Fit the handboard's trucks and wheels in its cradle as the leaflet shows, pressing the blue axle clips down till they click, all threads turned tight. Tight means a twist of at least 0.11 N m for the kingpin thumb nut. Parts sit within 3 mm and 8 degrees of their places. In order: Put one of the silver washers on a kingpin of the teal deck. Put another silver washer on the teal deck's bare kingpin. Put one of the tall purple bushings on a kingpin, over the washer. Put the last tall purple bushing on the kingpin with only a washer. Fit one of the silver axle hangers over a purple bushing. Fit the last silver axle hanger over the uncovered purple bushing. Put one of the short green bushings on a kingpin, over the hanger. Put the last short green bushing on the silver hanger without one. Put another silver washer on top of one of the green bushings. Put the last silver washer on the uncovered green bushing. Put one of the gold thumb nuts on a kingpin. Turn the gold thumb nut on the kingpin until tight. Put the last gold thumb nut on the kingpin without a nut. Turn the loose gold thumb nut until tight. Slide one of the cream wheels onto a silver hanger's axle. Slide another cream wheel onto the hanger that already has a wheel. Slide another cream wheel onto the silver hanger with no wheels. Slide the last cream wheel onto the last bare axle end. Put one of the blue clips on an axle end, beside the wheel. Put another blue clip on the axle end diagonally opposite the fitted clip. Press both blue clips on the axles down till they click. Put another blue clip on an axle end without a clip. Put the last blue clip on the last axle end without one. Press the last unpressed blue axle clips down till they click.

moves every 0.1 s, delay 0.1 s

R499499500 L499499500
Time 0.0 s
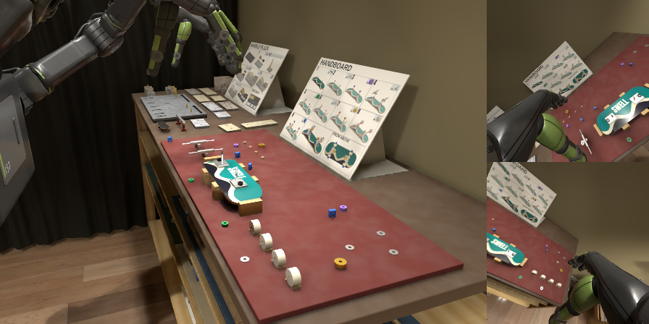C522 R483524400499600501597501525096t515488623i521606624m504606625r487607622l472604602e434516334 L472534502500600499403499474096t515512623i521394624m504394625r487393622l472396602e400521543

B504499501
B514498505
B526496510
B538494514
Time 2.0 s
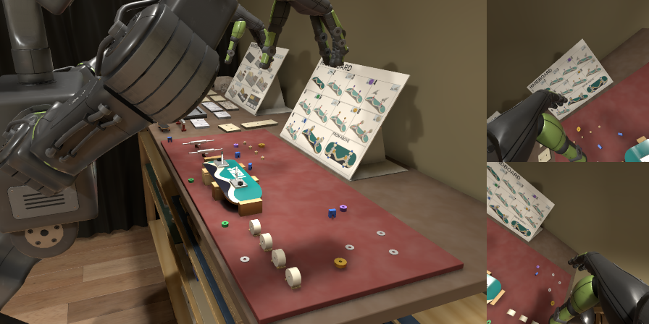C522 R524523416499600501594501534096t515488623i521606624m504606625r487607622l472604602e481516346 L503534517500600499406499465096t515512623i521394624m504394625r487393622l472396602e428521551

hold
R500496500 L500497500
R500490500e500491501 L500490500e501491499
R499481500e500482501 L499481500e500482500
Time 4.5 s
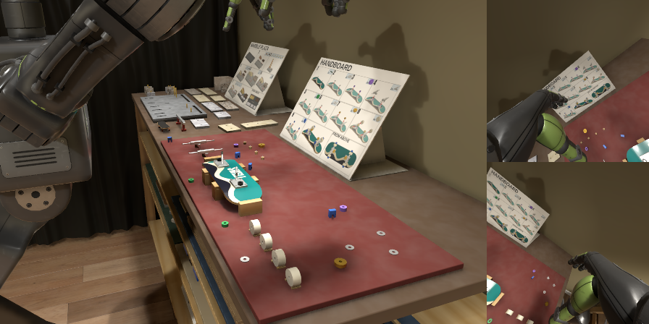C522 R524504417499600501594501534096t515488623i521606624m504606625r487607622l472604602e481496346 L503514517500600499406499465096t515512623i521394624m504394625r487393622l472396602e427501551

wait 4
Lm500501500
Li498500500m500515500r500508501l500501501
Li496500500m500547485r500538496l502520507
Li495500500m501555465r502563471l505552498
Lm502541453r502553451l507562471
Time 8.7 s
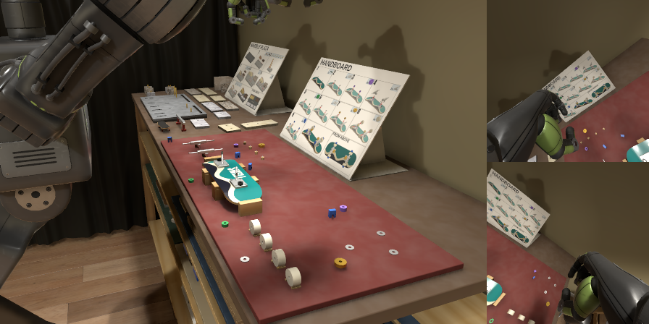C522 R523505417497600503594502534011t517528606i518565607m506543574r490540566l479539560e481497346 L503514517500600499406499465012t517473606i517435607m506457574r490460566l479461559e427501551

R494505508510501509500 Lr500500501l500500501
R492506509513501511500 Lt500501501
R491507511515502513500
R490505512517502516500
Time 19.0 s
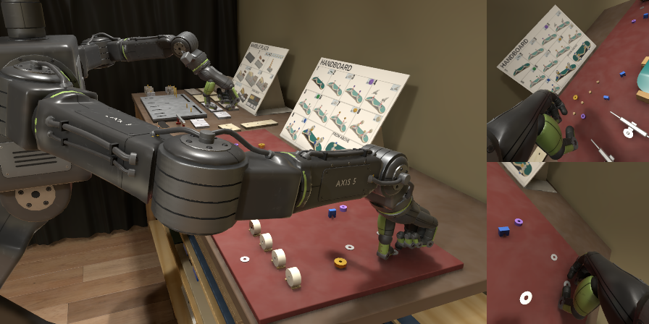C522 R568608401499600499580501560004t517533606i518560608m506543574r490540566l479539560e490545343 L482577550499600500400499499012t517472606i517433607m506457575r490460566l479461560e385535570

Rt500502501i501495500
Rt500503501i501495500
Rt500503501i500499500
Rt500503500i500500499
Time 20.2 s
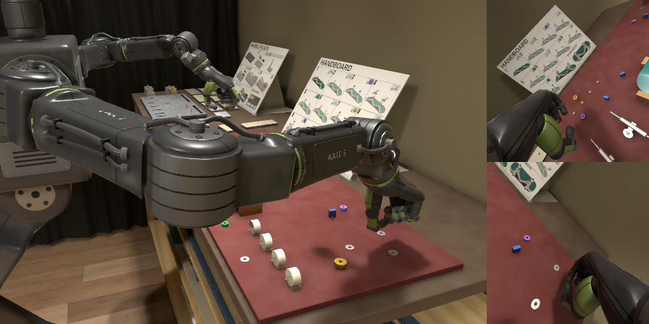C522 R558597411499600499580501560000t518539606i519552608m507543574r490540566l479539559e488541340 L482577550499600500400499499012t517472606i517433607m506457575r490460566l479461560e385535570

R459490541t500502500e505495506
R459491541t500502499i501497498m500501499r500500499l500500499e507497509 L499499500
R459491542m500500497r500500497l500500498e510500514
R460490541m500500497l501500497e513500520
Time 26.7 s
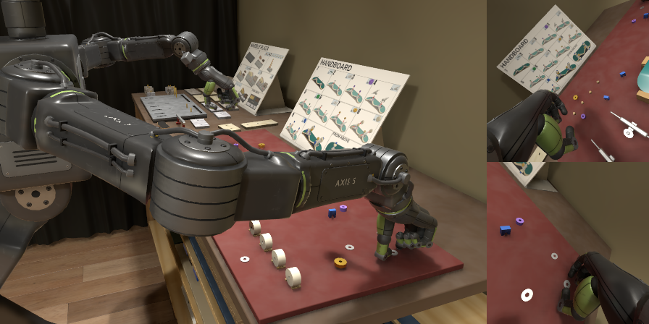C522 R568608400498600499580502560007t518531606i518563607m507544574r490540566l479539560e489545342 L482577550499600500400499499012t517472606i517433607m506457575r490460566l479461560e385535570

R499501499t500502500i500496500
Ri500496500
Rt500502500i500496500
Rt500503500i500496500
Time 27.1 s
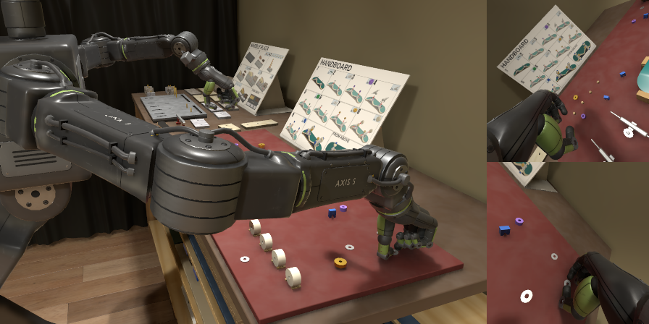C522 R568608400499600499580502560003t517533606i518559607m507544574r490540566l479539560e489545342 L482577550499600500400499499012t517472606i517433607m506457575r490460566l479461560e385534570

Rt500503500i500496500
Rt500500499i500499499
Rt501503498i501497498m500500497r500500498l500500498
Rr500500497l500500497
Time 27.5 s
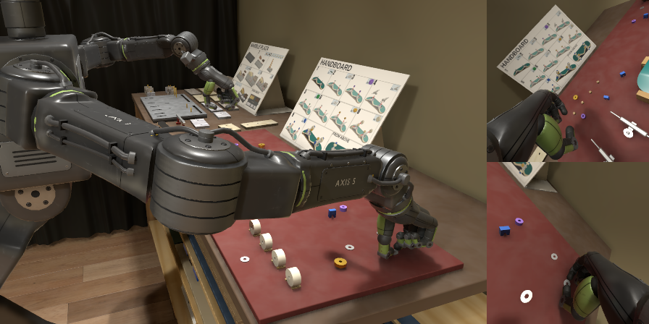C522 R568609400499600499580502560003t518533606i518559607m507544574r490540566l479539559e489545342 L482577550499600500400499499012t517472606i517433607m506457575r490460566l479461560e385534570

Ri500496499m500500497
Ri500496499m500500497r500500497l501500497
Rt500503498m500500497r500500497
Rt500504498m500500497l500501498
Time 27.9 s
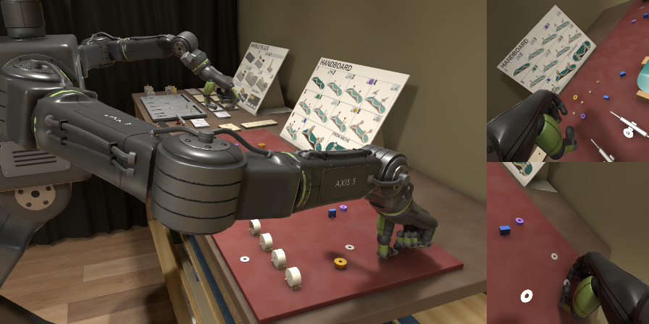C522 R568608400499600499580502560003t518533606i518559607m507544569r491540562l479539556e489545342 L482577550499600500400499499012t517472606i517433607m506457575r490460566l479461560e385534570

Rm500500497r500500497l500500498
hold
Rm500500497r499501498l500501498
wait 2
Rm500501499r500501499l500501499
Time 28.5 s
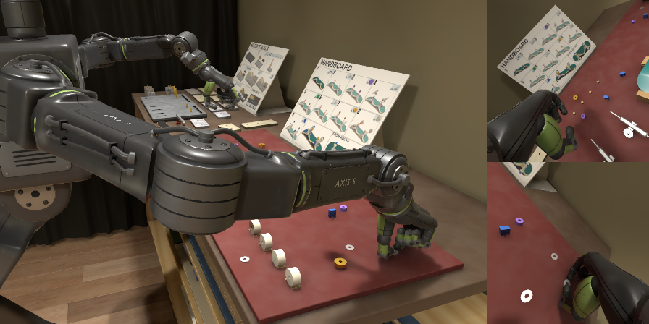C522 R568608400499600499580502560003t518533606i518559607m507544565r490541558l478541553e489545342 L482577550499600500400499499012t517472606i517433607m506457575r490460566l479461560e385534570

R498500499
hold
hold
R499500499
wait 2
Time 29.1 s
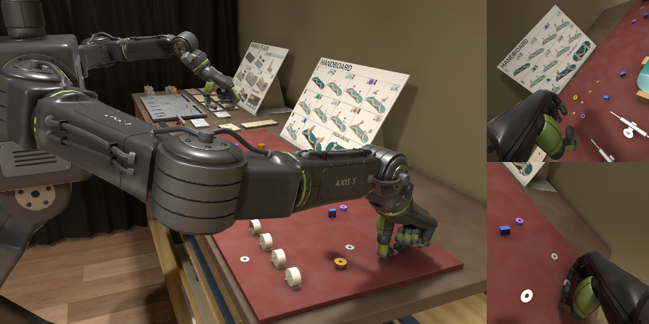C522 R568608400498600499580502560003t518533606i518559608m507545564r490541558l478542552e489545342 L482577550499600500400499499012t517472606i517433607m506457575r490460566l479461560e385534570

hold
R499499499
R499498499
R499497499
R499496499
R499495500
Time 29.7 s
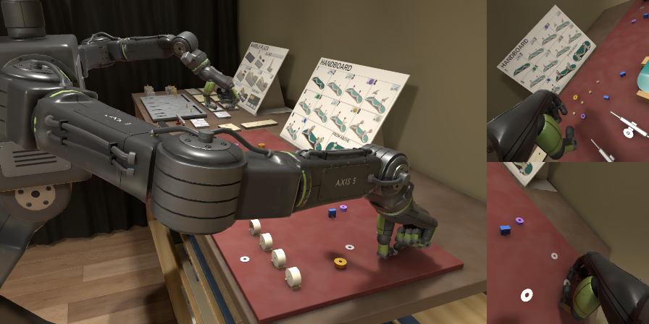C522 R568608400498600499580502560003t518533606i518559608m507545564r490541558l478542552e489545342 L482577550499600500400499499012t517472606i517433607m506457575r490460566l479461560e385534570

R499494500t500503499r500501500
R499494500t500502499i501497498m500500502r500501501l501499501
Rm500499503r500500502l501499502
hold
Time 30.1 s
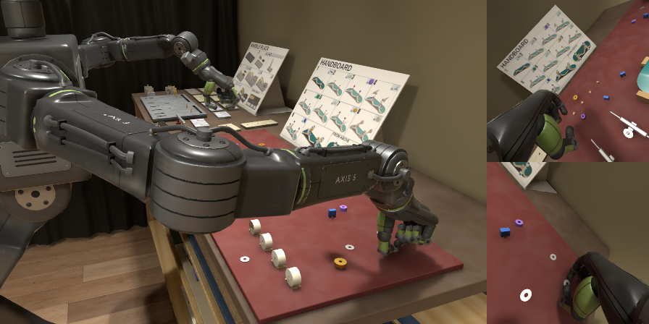C522 R568606400498600499580502560003t518533606i519559608m507544566r490542559l479541553e489544342 L482577550499600500400499499012t517472606i517433607m506457575r490460566l479461560e385534570

Ri500497499
hold
R499498500
R499493500
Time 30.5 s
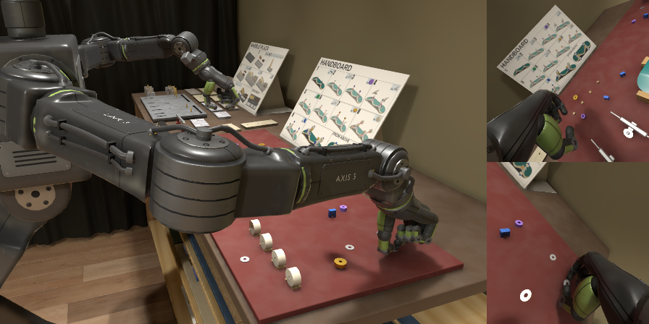C522 R568606400498600499580502560003t518533606i518559608m507544567r490542560l479541554e489544342 L482577550499600500400499499012t517472606i517433607m506457575r490460566l479461560e385534570

R499487500
R497479502
R493474506
R484477516
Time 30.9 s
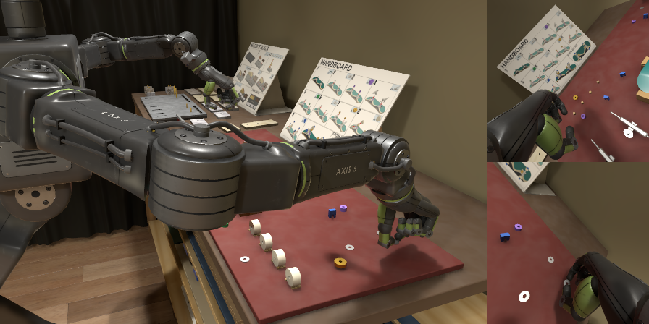C522 R567599401499600499580502560003t518533606i518559608m507544567r490542560l479541554e489542341 L482577550499600500400499499012t517472606i517433607m506457575r490460566l479461560e385534570

R474487526
R466492534
R461492539e502495502
R459491541m500500501r500500501l500500501e505495506
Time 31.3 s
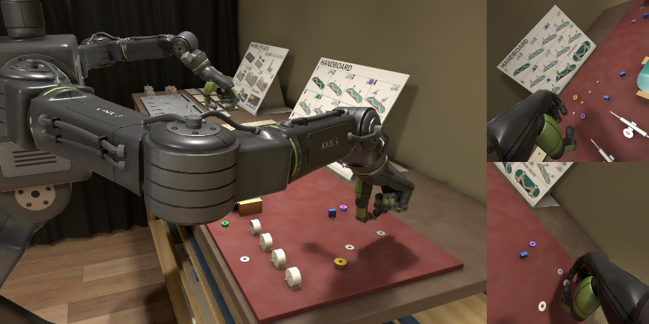C522 R556595413499600499580502560003t518533606i518559608m507544567r490542560l479541554e488540340 L482577550499600500400499499012t517472606i517433607m506457575r490460566l479461560e385534570

R459491541t500503499e508495510
R459492541i501496498m500500499r500500499l500500499
R459492541t500504498
R460491541i501495498m500501498r500501498
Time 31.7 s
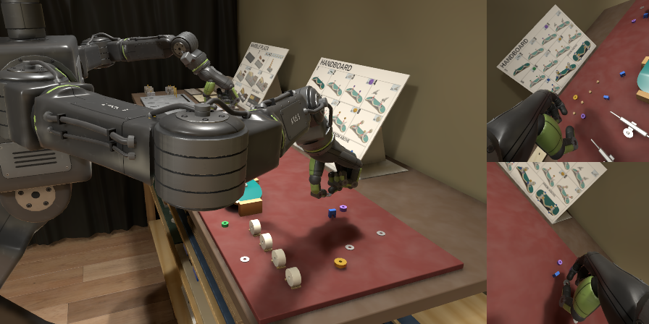C522 R536591433499600499580502560003t518533607i518558608m507544567r490542559l478540554e492539346 L482577550499600500400499499012t517472606i517433607m506457575r490460566l479461560e385535570

R460491541l500501499
R459491541m500501499r500501499
R460492540
R460492541e517494542
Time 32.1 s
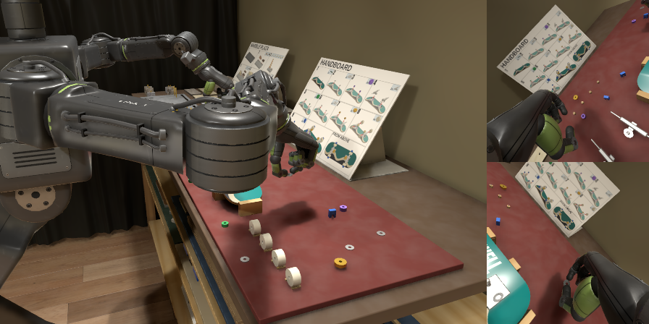C522 R519587451499600499580502560003t518533607i518558608m507545565r490543558l478541553e499539359 L482577550499600500400499499012t517472606i517433607m506457575r490460566l479461560e385535570

R460491541e515493546 Le500499500
R460491540
R460491540
R460494540i501496498
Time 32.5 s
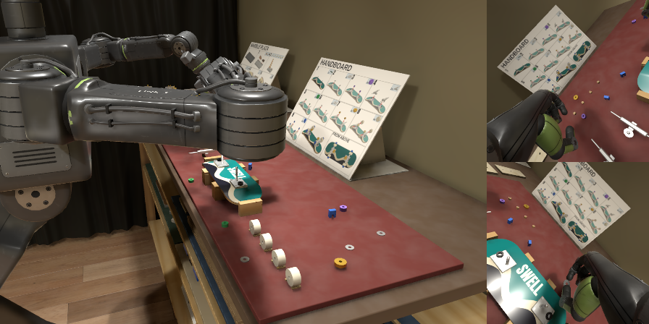C522 R501584469499600499580502560003t518533607i518558608m507545565r490543558l478541553e504537380 L482577550499600500400499499012t517472606i517433607m506457575r490460566l479461560e385534570

R462492538t500503499m500499500r500499500e502493554
R467497532l501499500e498494548
R474504525m500499501r500499501l501499501e496502538
R485509515t500504498
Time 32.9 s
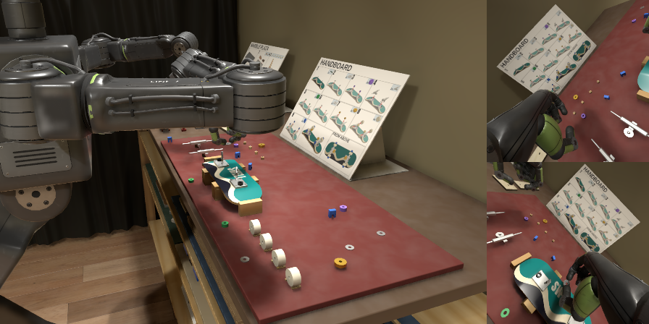C522 R487583484499600499580502560003t518533607i519558608m507544565r490542558l479541553e504536400 L482577550499600500400499499012t517472606i517433607m506457575r490460566l479461560e385535570

R494512505
R498509499
R499503498
R500499499500500499500
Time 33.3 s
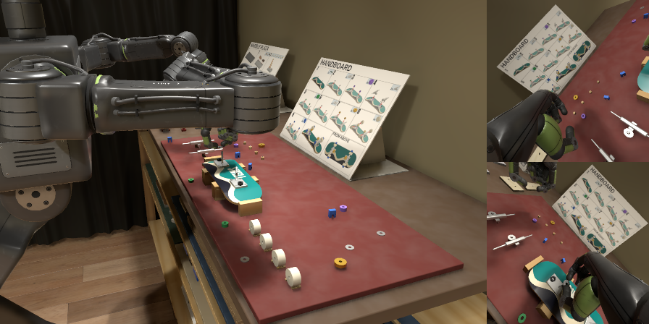C522 R486587485499600499580502560003t518533607i519558608m507544566r490541559l479540554e504538402 L482577550499600500400499499012t517472606i517433607m506457575r490460566l479461560e385535570

hold
hold
hold
hold
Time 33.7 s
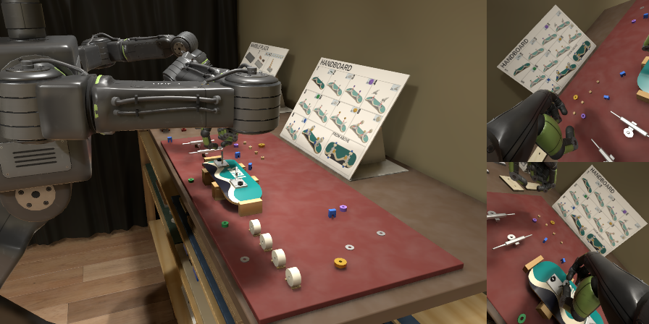C522 R486587485499600499580501560003t518533607i519558608m507544566r490541559l479540554e503538403 L482577550499600500400499499012t517472606i517433607m506457575r490460566l479461560e385535570

hold
hold
hold
R499499498
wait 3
R502502497
R504505496
R504506497501500500500
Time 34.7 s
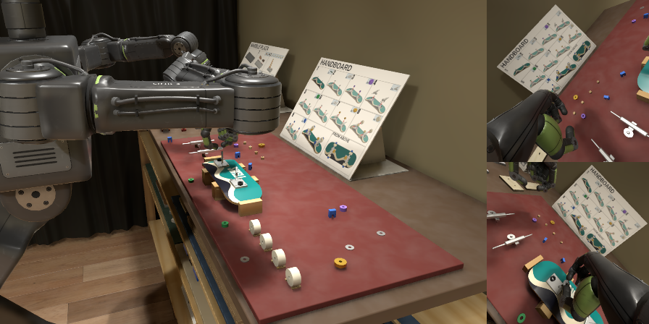C522 R487588484499600499580501560003t518533607i519558608m507544566r490541559l479540554e504539401 L482577550499600500400499499012t517472606i517433607m506457575r490460566l479461560e385535570

R503505498
R501504498
R499502499
hold
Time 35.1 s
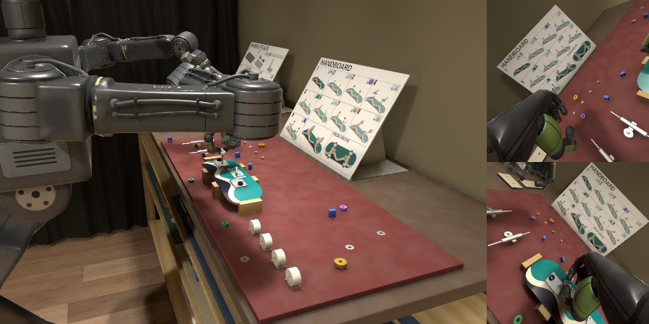C522 R488590484499600499580501560002t518533607i519557608m507544566r490541559l479540554e504540401 L482577550499600500400499499012t517472606i517433607m506457575r490460566l479461560e385535570

R499500499t500505498r499501499
Rm500501499l500500499
hold
hold
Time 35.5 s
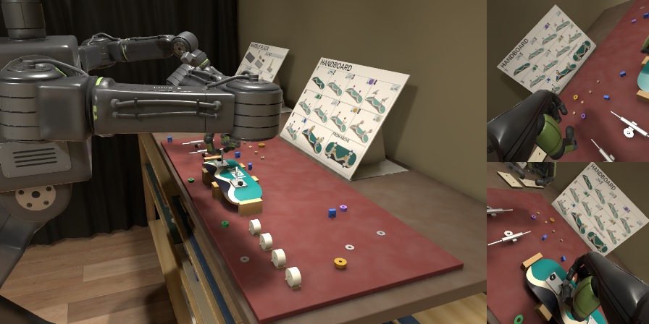C522 R487590484499600499580501560002t517533607i519558608m507545565r490542558l478541553e504540401 L482577550499600500400499499012t517472606i517433607m506457575r490460566l479461560e385535570

R499503499
R499508499r500500499l500501500
R499512499
R499514499m500500499
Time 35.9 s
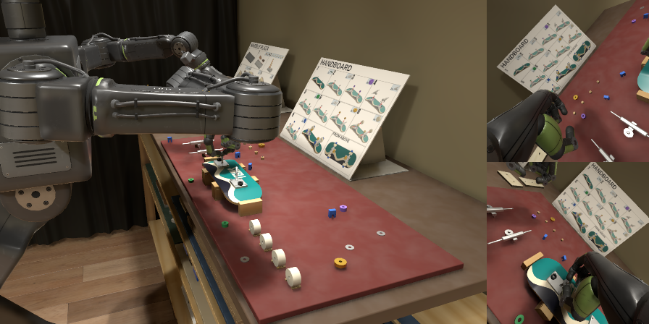C522 R487593484499600499580501560002t517533607i519558608m507545565r490542558l478541553e504542401 L482577550499600500400499499012t517472606i517433607m506457575r490460566l479461560e385535570

R499512498t501505497
R500507498t501504498i500497499
Rt500501500i500499500m500500501
Rt500499500i500501500m500500501
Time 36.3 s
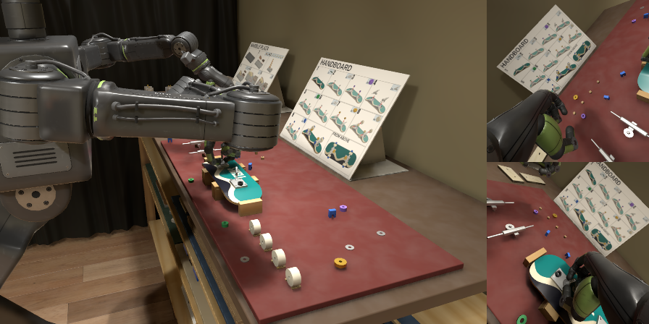C522 R487597484499600499580501560002t518533607i519558608m507545564r490542558l478541553e503545400 L482577550499600500400499499012t517472606i517433607m506457575r490460566l479461560e385535570

Rt500496502i500503500
Rt500494501i500506500
Rt500494500i499506500m500499504r500498503l500500502
R499500499t500495499m500500506r500498504l501497503
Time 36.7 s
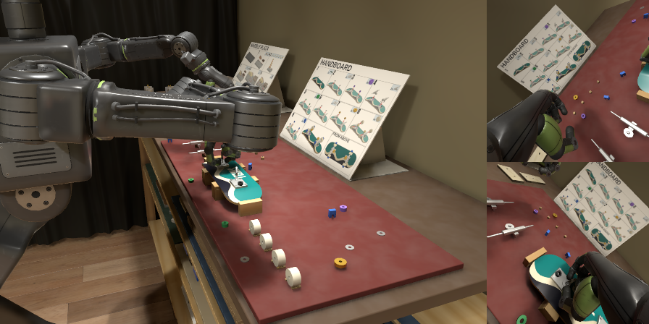C522 R487597484499600499580501560010t518529608i519563608m507544566r490542558l478541553e503545400 L482577550499600500400499499012t517472606i517433607m506457575r490460566l479461560e385535570

Ri499502500m499499507r501497504l501498504
R499498499t499498499i499502500r500500505l500500503
R499490499t500501500i499503500m500500503l500500503
R500481499r500501503
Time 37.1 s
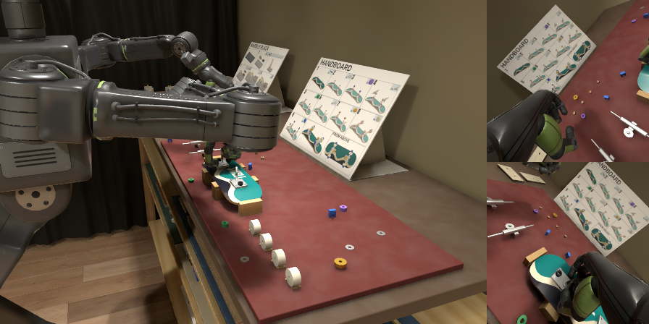C522 R487596484499600499580501560013t517526606i517566608m506543573r490540564l478540558e503544401 L482577550499600500400499499012t517472606i517433607m506457575r490460566l479461560e385535570

R500470499i500501500m500500501e502480500
R500464498500499500500r500500501l501500501
R500469492500495500500
R501481483500491500500
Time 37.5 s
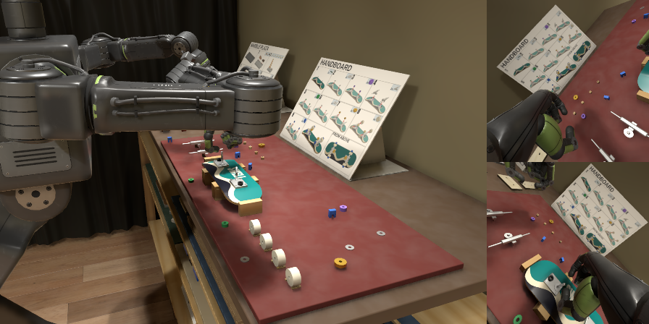C522 R487585484499600499579501561013t517527607i517567608m506544574r490540566l479539559e504536399 L482577550499600500400499499012t517472606i517433607m506457575r490460566l479461560e385535570

R504491471500484501500
R505498463500478501500
R506502457500475500500
R505503455500473500500
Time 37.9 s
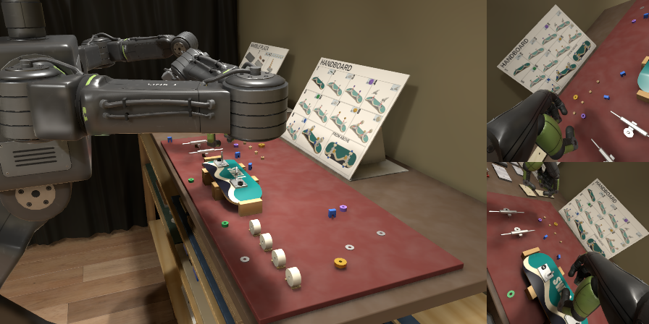C522 R490582471499600499561501580013t517527607i517567608m506544574r490540566l479539559e504537377 L482577550499600500400499499012t517472606i517433607m506457575r490460566l479461560e385535570

R505502456500473501500e483501436
R506502456500473501500e479497440
R506502456500473501500 Le500501501
R506502456500473501500
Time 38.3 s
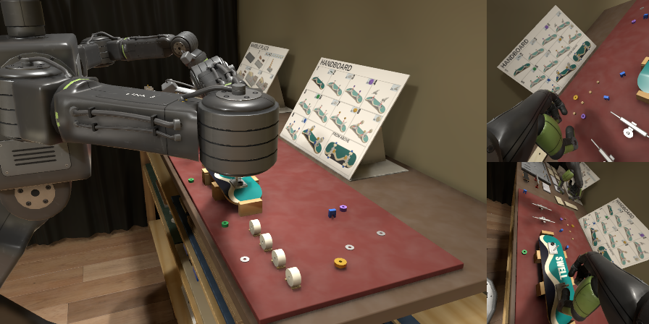C522 R493584452499600499525502597013t517527607i517567608m506544574r490540566l479539559e496536351 L482577550499600500400499499012t517472606i517433607m506457575r490460566l479461560e385535570

R507501456501473500500
R507504455500472500500
R507502456500473500500
R506502456500473501500
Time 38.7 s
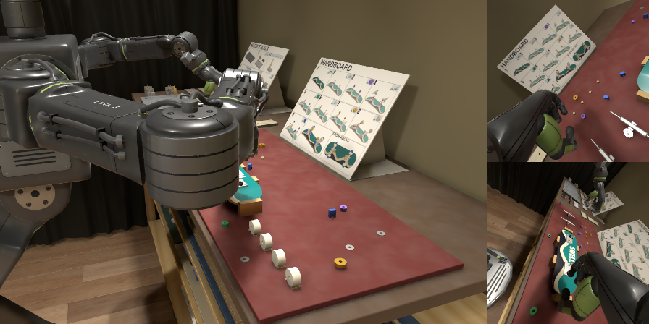C522 R496584434499600499485500599013t517527607i517567608m506544574r490540566l479539559e485537336 L482577550499600500400499499012t517472606i517433607m506457575r490460566l479461560e385535570

R506503455499472501500
R506503456499472500500
R507503456499472500500
R507503456499472500500
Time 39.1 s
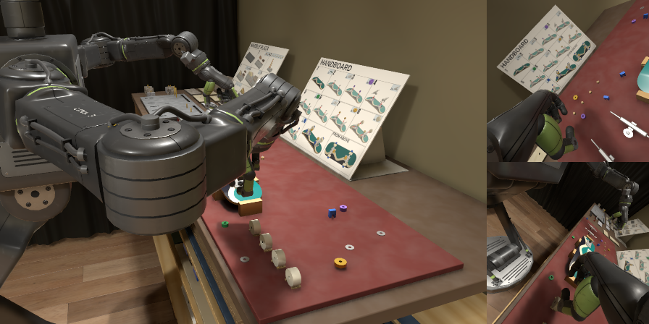C522 R498585415499600500448499585013t517527607i517567608m506544574r490540566l479539559e480538330 L482577550499600500400499499012t517472606i517433607m506457575r490460566l479461560e385535570

R506508458499474500500
R505515462499477500500
R503526472499482500500
R502533483499488500500
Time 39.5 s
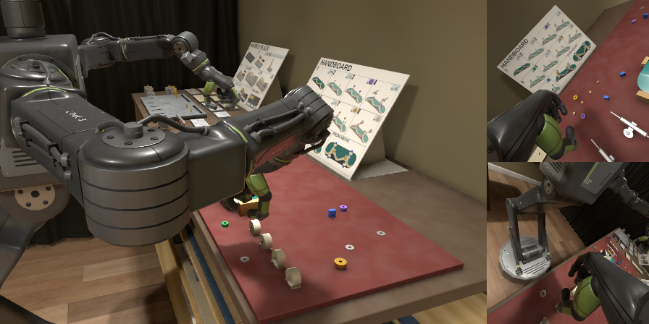C522 R501590398499600500421499562013t517527607i517567608m506544574r490540566l479539559e477540328 L482577550499600500400499499012t517472606i517433607m506457575r490460566l479461560e385535570

R501529492
R500520496499498500500
R499509499
hold
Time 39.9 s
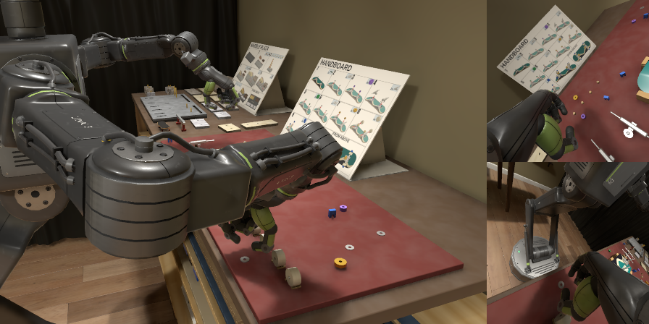C522 R502602395498600499417499556013t517527607i517567608m506544574r490540566l479539559e478543329 L482577550499600500400499499012t517472606i517433607m506457575r490460566l479461560e385535570

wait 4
R499499500
hold
hold
R499499500
hold
hold
R498505501
